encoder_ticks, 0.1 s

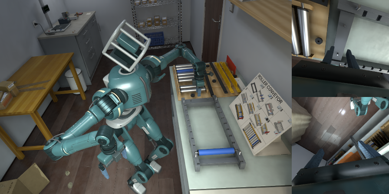R joints 137 100 -112 126 -81 114 -150, 278 -420 202, 0 0 -100, 0 100 0, 110. L joints 96 88 -95 129 -89 91 77, 321 354 118, 0 0 -100, 59 -81 0, 39. Torso joints 343. Base. Camera 770 -695 972, -53 59 -61, 79 60 -12
3604,3187,770,3484,1122,3341,336,110,3144,3044,970,3513,1040,3083,2929,39,343,0,0,2048

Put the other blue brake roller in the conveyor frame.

3604,3187,771,3484,1121,3341,336,110,3134,3190,987,3530,1033,3101,2800,39,343,0,0,2048
